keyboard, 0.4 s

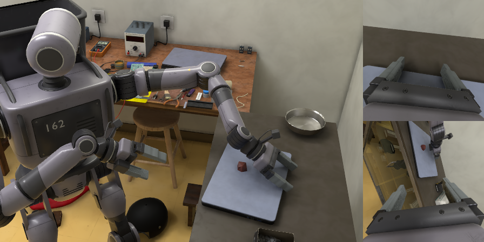R -74 794 902, 85 51 14, 53 -82 -22, 94. L 358 913 992, 80 52 -30, -35 0 -94, 94. Camera 943, 1 58 82, 100 -1 0

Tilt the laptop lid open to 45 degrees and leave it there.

L> a33 s11 e1
